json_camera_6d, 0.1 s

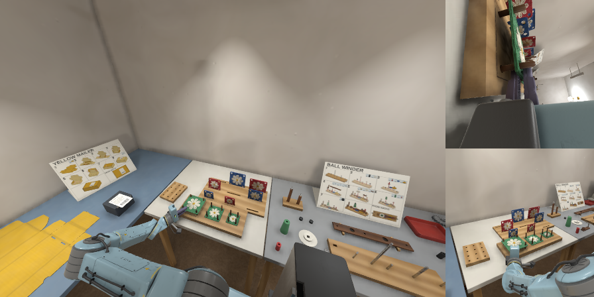R -229 373 904, 77 -31 56, 1 -87 -49, 6. Base. Camera 818, 0 -87 -50
{"arm": {"position": [-0.229, 0.373, 0.904], "rotation": [-0.638, -0.381, 0.669, 0.006, -0.871, -0.491], "gripper": 0.006}, "base": [0.000, 0.000, 0.000]}

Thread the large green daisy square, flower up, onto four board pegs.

{"arm": {"position": [-0.229, 0.377, 0.907], "rotation": [-0.638, -0.380, 0.669, 0.006, -0.872, -0.490], "gripper": 0.000}, "base": [0.000, 0.000, 0.000]}
